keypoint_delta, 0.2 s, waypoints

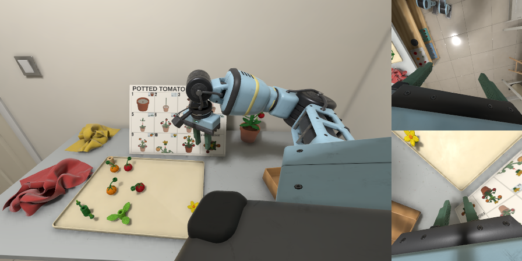R 25 333 451, 8 99 10, -79 0 61, 30. L -414 52 -243, 0 100 0, -50 0 -87, 110. Base. Head -60 32. Camera 464, 0 53 85, 100 0 0

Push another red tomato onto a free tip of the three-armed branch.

R455507475497500501495500499 L500500500
